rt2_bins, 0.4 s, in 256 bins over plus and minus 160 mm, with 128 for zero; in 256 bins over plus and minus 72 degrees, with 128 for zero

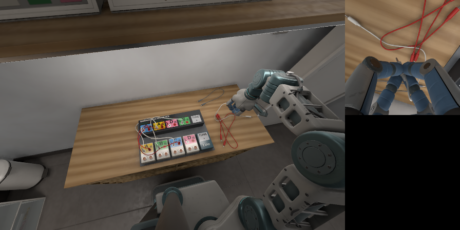R 371 504 148, 9 16 -98, -89 46 -1, 5, tips 0 -12 155, 11 0 158, 0 13 157, -12 0 158. Base. Head 78 60. Camera -46 229 695, 10 49 -87, 98 -21 0

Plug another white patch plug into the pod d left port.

0 55 130 142 135 134 90 254 128 128 128 128 128 128 128 128 128 128 128 128 128 128 128 128 128
